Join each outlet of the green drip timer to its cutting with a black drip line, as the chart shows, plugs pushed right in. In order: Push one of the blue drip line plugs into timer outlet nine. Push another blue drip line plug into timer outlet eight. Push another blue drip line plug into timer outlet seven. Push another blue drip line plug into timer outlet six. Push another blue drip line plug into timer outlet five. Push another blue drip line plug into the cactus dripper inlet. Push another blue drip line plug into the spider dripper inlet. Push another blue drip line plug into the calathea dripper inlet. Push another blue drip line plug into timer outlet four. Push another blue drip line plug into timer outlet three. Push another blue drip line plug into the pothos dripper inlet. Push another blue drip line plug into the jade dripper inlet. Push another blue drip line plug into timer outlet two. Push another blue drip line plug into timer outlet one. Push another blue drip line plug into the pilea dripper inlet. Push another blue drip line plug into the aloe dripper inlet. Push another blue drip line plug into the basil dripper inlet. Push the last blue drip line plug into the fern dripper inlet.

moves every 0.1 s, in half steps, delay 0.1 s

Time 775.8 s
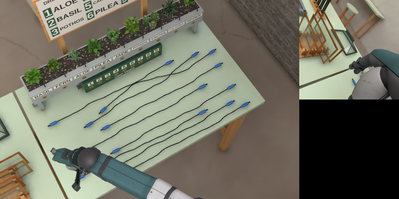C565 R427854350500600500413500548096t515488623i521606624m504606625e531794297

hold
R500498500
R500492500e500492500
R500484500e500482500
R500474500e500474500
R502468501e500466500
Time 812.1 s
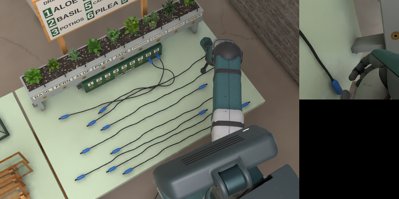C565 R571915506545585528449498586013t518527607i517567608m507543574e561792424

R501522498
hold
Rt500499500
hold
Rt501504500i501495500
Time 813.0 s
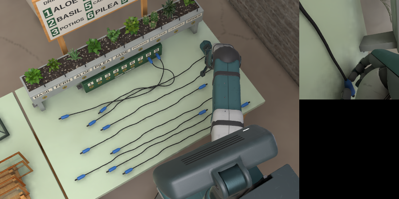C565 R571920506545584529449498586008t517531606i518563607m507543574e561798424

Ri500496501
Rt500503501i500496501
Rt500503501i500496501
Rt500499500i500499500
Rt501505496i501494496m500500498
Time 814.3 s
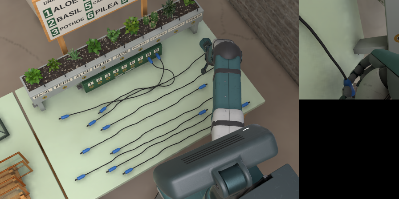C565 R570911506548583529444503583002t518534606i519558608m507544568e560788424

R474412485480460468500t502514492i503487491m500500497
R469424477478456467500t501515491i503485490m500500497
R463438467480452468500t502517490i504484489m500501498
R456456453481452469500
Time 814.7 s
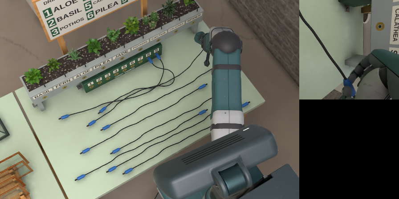C565 R564893503556576533427527563001t518534606i518558608m507544564e556770421

R450468443481450471500m500501499
R446484432482450474500
R440496425483448474500
R429510425486448478500
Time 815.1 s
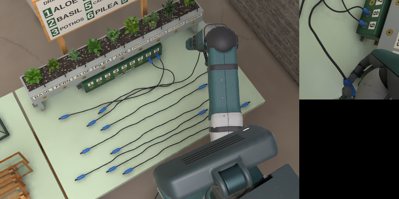C565 R554885492558568545418550529002t518535606i518558608m507545563e550758416

R421520429487450481500
R415532438490454484500
R410540447491458487500
R405550457494462490500t501515491i503485490
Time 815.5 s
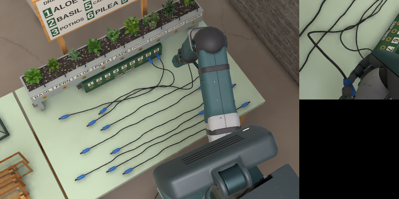C565 R538889478548565559422562495002t518535606i518558608m507545563e541756414

R402556465496466494500t501513493i503487492
R399560470498468495500t501515492i503485490
R397562475498470495500t501516491i503484489
R397562484497472496500
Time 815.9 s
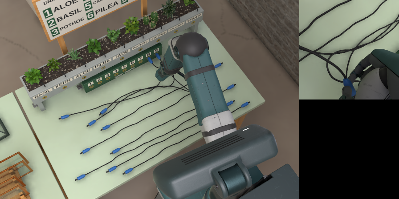C565 R517900471536565568430566473002t518535606i518558608m507545563e528764414

R403556499499476497500
R424538521
R448518540500494500500
R470504536
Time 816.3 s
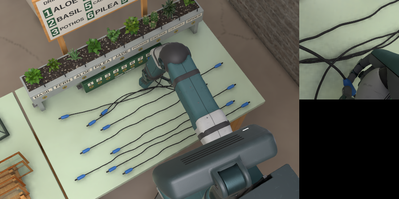C565 R498911472526565572437568462002t518535606i519558608m507545563e517777414

R483500521
R492500507t501514492i502485490
Rt501510495i502489493m500501499
Rt500506497i501492495
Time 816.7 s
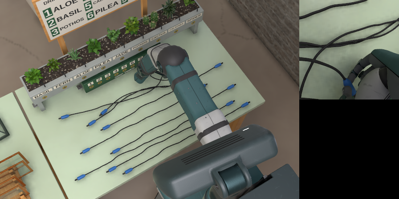C565 R494912477525565572437568461002t518535606i520558608m507545563e516781414

hold
hold
R496498509503506504500m500499500
R491498518505510509500
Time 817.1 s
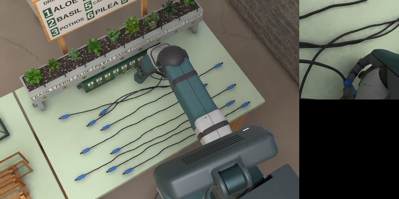C565 R494912477525565572437568461002t517534606i520558608m507546562e516781414

R489498524506514510500
R488498521506512510500
R492498512506508507500
hold
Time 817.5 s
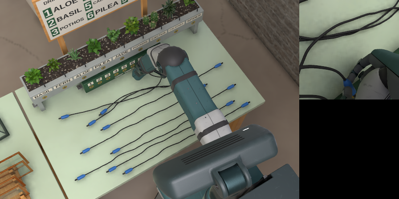C565 R492912481527564572430565469002t517534606i519558608m507545562e516782414

R498500499
hold
hold
hold
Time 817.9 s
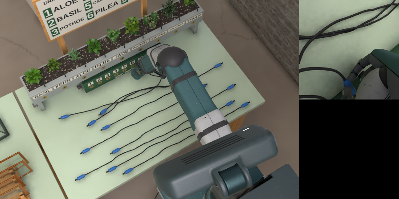C565 R492912482527563573429564471002t517534606i519558608m507545562e516783414

R500500500490498493500
R502500501483498490500
R498500504486498491500t502507497i501491494m500500501
R496500509i501492495
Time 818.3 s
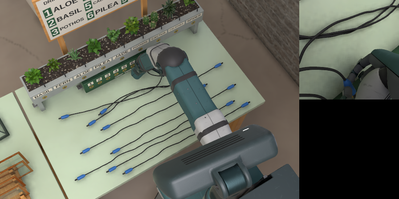C565 R492912482529567568432565466002t517534606i519558608m507545562e516784414

R492500512t502506497
R493500514
R496500509
Rt501508497i501490494
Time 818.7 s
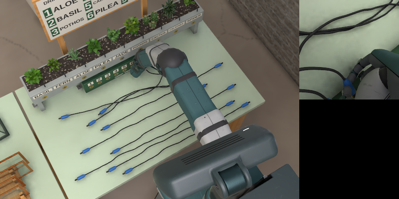C565 R491912484530568567433565464002t518534606i520558608m507545563e516786414

Rt501510496i501489493
Rt501512495i501487492
R500498504t502514493i502486490
R498498508t502515492i502484489
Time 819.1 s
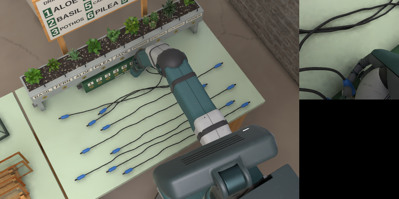C565 R490912484530568567433565464002t518534606i520558608m507545563e516786414

R495500511t502516491
R489498515
R488496516
R491492520
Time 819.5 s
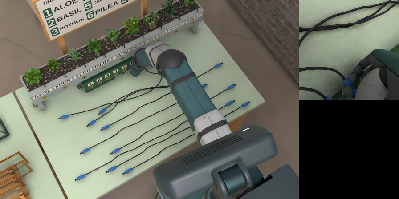C565 R490913485530568567433565464002t519535605i518558608m507545563e516788415

R494490522
R492492521
R490496517t499514493i504483488
R491496514t499515492i504483489
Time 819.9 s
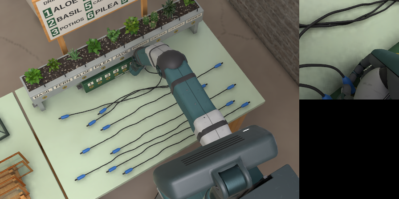C565 R489912486530568567433565464001t521536605i518559608m507545563e516788415

R501496503
R502496501502502501500
hold
R499496502
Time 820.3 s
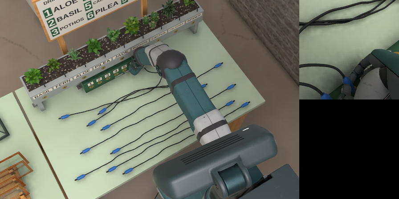C565 R489912487530568567433565464001t520536605i518559608m507545563e516788415

hold
Rt500514493
Rt500507497i502491496
R499498502500500500500t500499500i500500501
R500500500t500497500i500502500
R501500498t500495500i499504499
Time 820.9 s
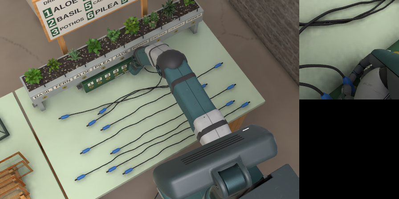C565 R489912487530568567433565464002t520536605i518559609m507545563e516788415

R505492489501504503500t499494500i499509499m500499503
R507478475502508505500t498493502i499508499m500499506
R524460463504518511500t498496501i500504499
R553446459506530516500t498498501m500500506
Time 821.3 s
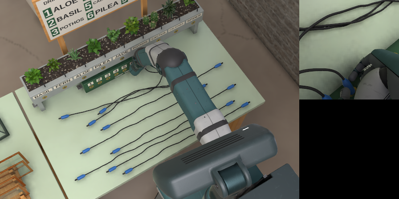C565 R490909483531568567430563468013t519528606i517568608m507544567e516780414

R580440467507540519500i500499500m499500506
R597440477506546520500
R607446489506548520500
R612452497506550520500m500500501
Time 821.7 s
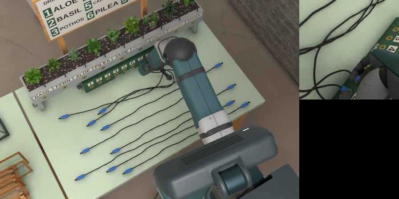C565 R505898477539569561417555491014t518527606i517567608m506544573e523766413

R615460504508552521500
R619466510508554521500
R624478514509554522500
R625490521511554523500
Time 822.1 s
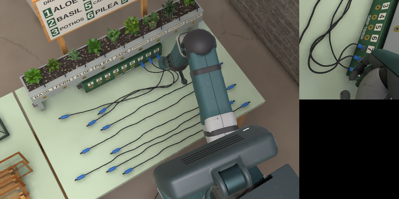C565 R528889476549573548413541526014t518527606i517567608m506544574e536756413

R622506527513554524500
R620518532513554524500
R614532536514550522500
R606542537515546520500
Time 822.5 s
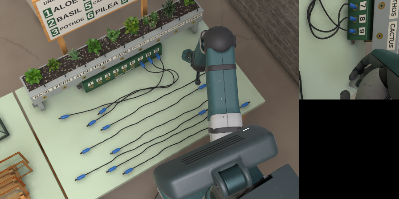C565 R556891481552579533428520566014t518527606i517567608m506544574e554760417

R595550534515540520500
R579554529514536518500
R559556521513528515500
R539558516510520511500
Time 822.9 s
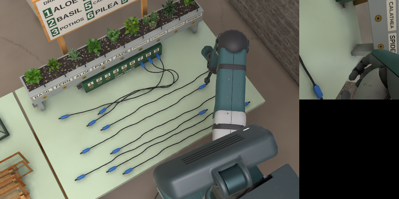C565 R572900487549583527446505584014t518527606i517567608m506544574e562770421

R520544509506510505500
R507520503504504502500
hold
hold
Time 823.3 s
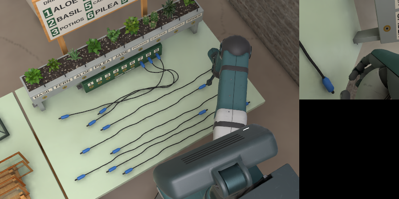C565 R578909489547584526454498589014t518527606i517567608m506544574e566779422

R498504499
R495530496
R494554493
R494556493
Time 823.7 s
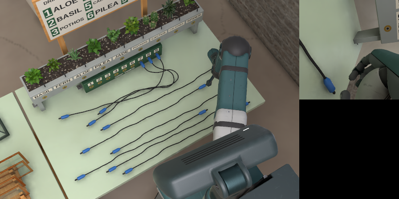C565 R578911489547584526454498589014t518527606i517567608m506544574e566782423

R496542498500500500500
R498522499
R498508499
hold
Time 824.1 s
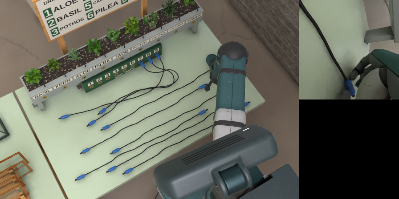C565 R577920488547584526454498589014t517527606i517567608m506544574e565790424

hold
Rt501505500i501495500
hold
hold
Ri500495500
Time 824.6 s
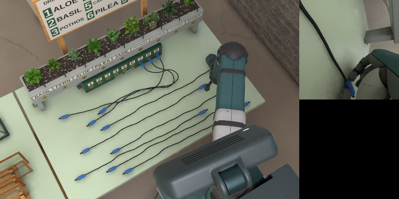C565 R577920488547584527454498589008t517530606i518564607m506544574e565790424

hold
Rt500497501i500496501
Ri500496501
Ri500495500
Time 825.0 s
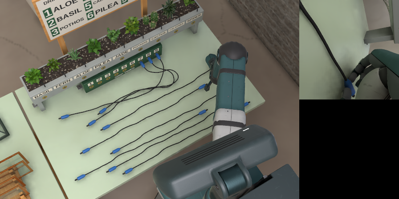C565 R576920488546584527454497589006t517531606i518561608m506544574e565790424

R504504497
Rt500498500i500495500
Ri500495500
hold
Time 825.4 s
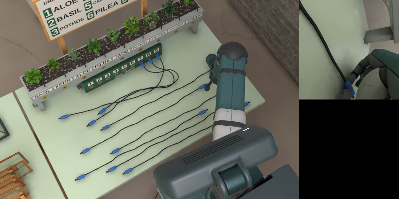C565 R577920488547584527454498589007t517528606i519556608m506544574e565790424

Ri500495500
Rt501507498i501495498m500500499
Rt501514494i502490493m500500497
Rt502519491i503486489
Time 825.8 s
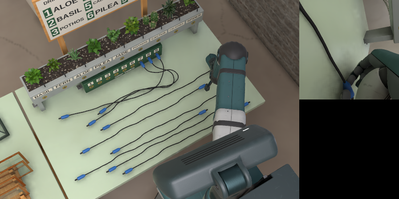C565 R577920488547584527454498589004t517529606i519554608m506544573e565790424

R499492497498498499500m500500497
R495468497495496496500t502517491i502482488m500500497
R489436499494488490500t502515491i503482488m500500497
R482412496486478482500t501510494i502485491m500500497
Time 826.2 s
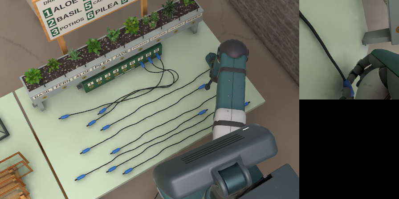C565 R576913488548584526450501587002t518533607i519556609m506544569e564782423

R473402496482468474500t500507495i502488493m500500497
R465404495479458470500t500509494i503486492m500500497
R459418489477454469500t500511493i503485490m500500497
R449432482479452470500t500513492i504483489m500500497
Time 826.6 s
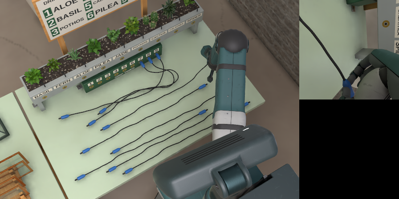C565 R570895487556578529433521571002t519532607i518556609m506544566e561767420

R440450476481450471500t500515491i504482487m500501498
R430466469480448473500t501516490i505481486
R421480465481446475500m500501499
R412492461484446477500
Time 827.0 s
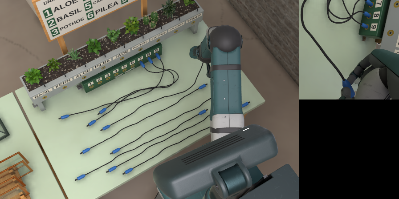C565 R555885481558570542418547534002t519533607i519555609m506545563e551753414

R404506459485446480500
R397518460487448481500
R395528464490450484500
R393536465493456488500
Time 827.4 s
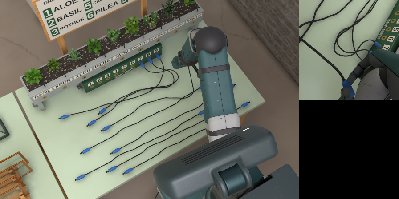C565 R534888474548567556420560497003t519533607i519555609m506545562e539754413

R392542467495460491500
R390550470496464494500
R389556472496466494500
R388560474497468496500
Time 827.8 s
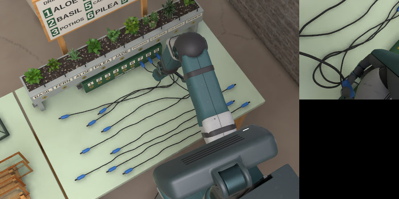C565 R514897469537567565426564477003t519533607i519555609m506545562e528759412

R388562480499472497500
R390562490499474497500t499516490
R405548510499480497500
R433528535
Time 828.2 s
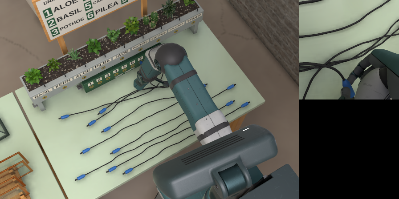C565 R490911468525567570435565461003t519533607i518555609m506545562e512776411

R458510542
R477502529
R489500515
Rt499514491i504482487
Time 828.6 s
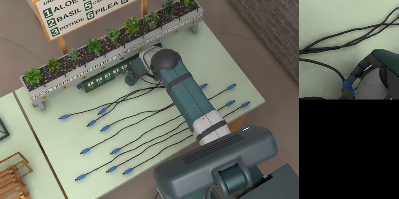C565 R484912474524567570436565460003t518533607i518555609m506545562e511781411

Rt498510494i503485490
Rt498506496i503489493m500501499
hold
hold
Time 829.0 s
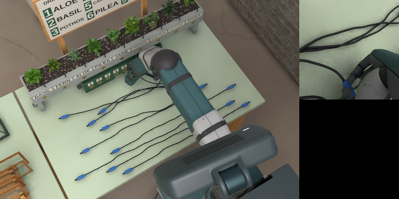C565 R484912474524567571436565460003t517533607i518556609m506545562e511782411

R493500506491504496500m500500501
R489500510482508491500
R490500513484506492500
R492500512493504497500
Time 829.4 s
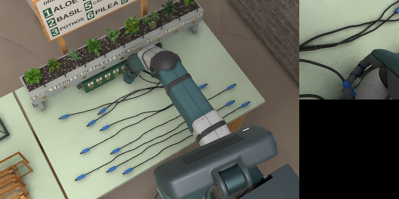C565 R482912476529571564436564457003t517533607i518556609m506546562e511784411

R491498514
R491498514
R494500508
Ri503487491
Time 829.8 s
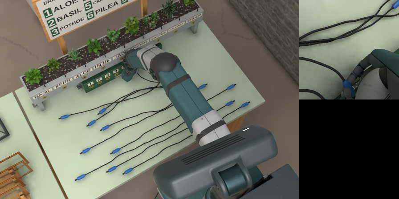C565 R481912478530572563436564457003t518533607i519556609m506546563e511787412

Rt499508495i503486490
Rt499510494i504484489
Rt499513492i504482487
R496498509t500515491i505481485
R491498514t500516490i505480484
